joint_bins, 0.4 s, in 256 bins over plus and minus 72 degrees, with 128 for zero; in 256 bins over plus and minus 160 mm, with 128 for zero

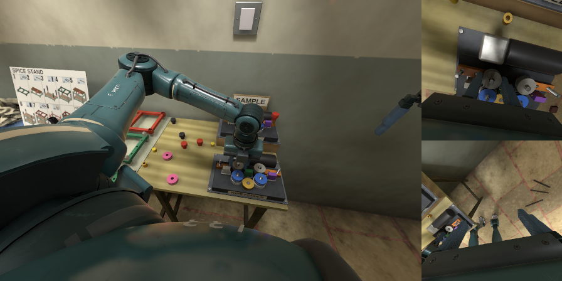R joints 105 31 -87 71 -81 104 -138, 547 -194 263, 0 0 -100, 0 -100 0, 110. L joints 98 40 -108 117 85 -77 103, 401 144 66, 6 3 -100, 44 -90 0, 40. Torso joints 346. Base. Camera 97 48 478, 59 42 -69, 58 -81 0

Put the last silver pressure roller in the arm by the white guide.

128 128 128 128 128 128 128 255 127 128 128 128 127 129 128 116 128 128 128 128
